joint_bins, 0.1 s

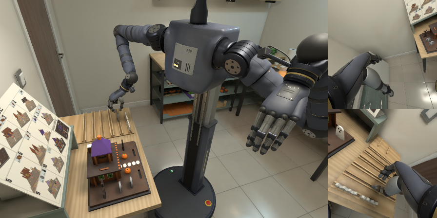R joints 59 88 -125 136 -11 -64 117, 272 -370 113, -1 -2 -100, 92 -40 0, 22, tips 15 28 125, 24 65 125, 6 65 125, -10 41 66, -21 40 59. L joints -22 57 73 139 86 -109 18, 287 425 438, 0 0 -100, -100 0 0, 96, tips 15 12 123, 21 -106 124, 4 -106 125, -13 -107 122, -28 -104 102. Torso joints 888. Base. Camera 720 514 731, -58 -61 -54, -73 68 3

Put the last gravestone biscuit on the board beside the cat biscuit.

125 126 126 122 122 131 134 58 128 128 128 128 128 128 128 128 128 128 128 128 128 128 128 128 128 128 128 128 128 128 255 128 128 128 128 128 128 128 128 128 128 128 128 128 128 128 128 128 128 128
